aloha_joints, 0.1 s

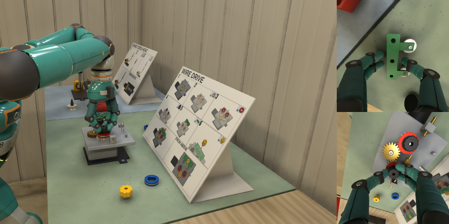R joints 123 40 -74 96 103 -93 24, 460 13 110, -1 -1 -100, 51 86 -1, 14, tips 0 -16 144, 12 14 146, -12 16 146. L joints 111 107 -91 139 -84 75 41, 345 321 24, 0 0 -100, 97 -24 0, 38, tips 0 28 145, 12 -27 146, -12 -27 147. Torso joints 391. Base. Camera 740 -748 444, -10 94 -33, 99 12 4
[1.941, 1.862, -1.585, 2.418, -1.470, 1.303, 0.713, 0.30, 0.000, 0.028, 0.145, 0.012, -0.027, 0.146, -0.012, -0.027, 0.147, 2.149, 0.701, -1.296, 1.669, 1.794, -1.622, 0.415, 0.11, 0.000, -0.016, 0.144, 0.012, 0.014, 0.146, -0.012, 0.016, 0.146, 0.391, 0.000, 0.000, 0.000]

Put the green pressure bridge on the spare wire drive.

[1.940, 1.859, -1.586, 2.416, -1.471, 1.302, 0.714, 0.30, 0.000, 0.028, 0.145, 0.012, -0.027, 0.146, -0.012, -0.027, 0.147, 2.169, 0.706, -1.327, 1.661, 1.808, -1.600, 0.916, 0.00, 0.000, 0.005, 0.134, 0.012, -0.002, 0.138, -0.012, -0.002, 0.138, 0.391, 0.000, 0.000, 0.000]
